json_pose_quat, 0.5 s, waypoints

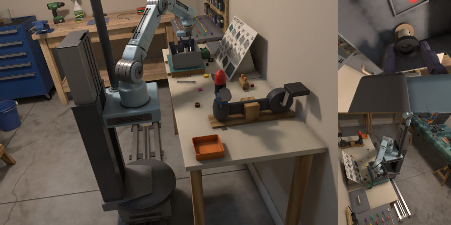R 430 507 948, 0 0 -100, -99 17 0, 46. Base. Camera 214 -1300 1539, 1 85 -52, 99 -8 -11
{"arm": {"position": [0.430, 0.507, 0.948], "rotation": [0.000, 0.645, -0.764, 0.001], "gripper": 0.046}, "base": [0.000, 0.000, 0.000]}

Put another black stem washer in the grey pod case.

{"arm": {"position": [0.430, 0.506, 0.935], "gripper": 0.036}}
